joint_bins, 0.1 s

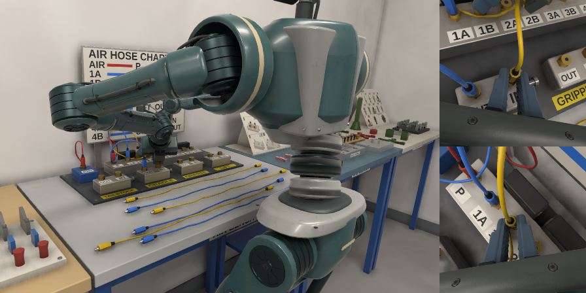R joints 74 5 -93 48 93 -44 -23, 629 54 70, 28 48 -83, 87 -49 1, 13. L joints 67 39 -97 109 25 -48 64, 502 58 69, 60 -36 -72, -51 -86 1, 13. Torso joints 424. Base. Camera -397 653 408, 69 -68 -25, -69 -72 6

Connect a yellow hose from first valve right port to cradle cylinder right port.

128 128 128 128 128 128 128 0 128 128 128 128 128 128 128 0 128 128 128 128
